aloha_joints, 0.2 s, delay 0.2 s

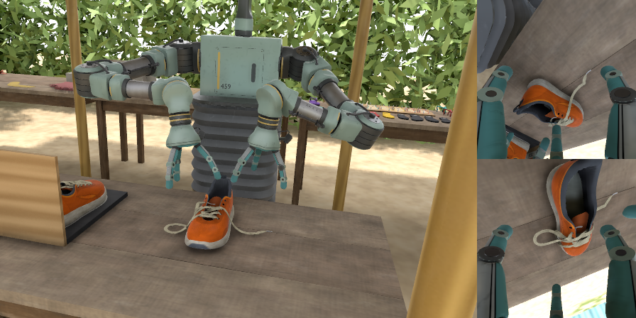R joints 80 35 -90 119 95 -91 73, 462 -84 132, 21 19 -96, 74 61 29, 142, tips 0 -82 147, 71 41 147, -71 41 147. L joints 59 33 -65 127 118 -129 23, 385 105 128, 3 -12 -99, 31 94 -11, 142, tips 0 83 146, 71 -41 147, -71 -41 147. Torso joints 393. Base. Camera 1448 172 535, -94 -11 -32, -13 99 5
[1.038, 0.580, -1.142, 2.221, 2.053, -2.250, 0.404, 1.00, 0.000, 0.083, 0.146, 0.071, -0.041, 0.147, -0.071, -0.041, 0.147, 1.390, 0.615, -1.577, 2.084, 1.655, -1.590, 1.282, 1.00, 0.000, -0.082, 0.147, 0.071, 0.041, 0.147, -0.071, 0.041, 0.147, 0.393, 0.000, 0.000, 0.000]

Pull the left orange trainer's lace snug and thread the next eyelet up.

[0.995, 0.510, -0.948, 1.828, 2.009, -2.223, 0.047, 1.00, 0.000, 0.083, 0.146, 0.071, -0.041, 0.147, -0.071, -0.041, 0.146, 1.545, 0.401, -1.746, 2.107, 1.900, -1.785, 1.449, 1.00, 0.000, -0.083, 0.147, 0.071, 0.041, 0.147, -0.071, 0.041, 0.147, 0.393, 0.000, 0.000, 0.000]
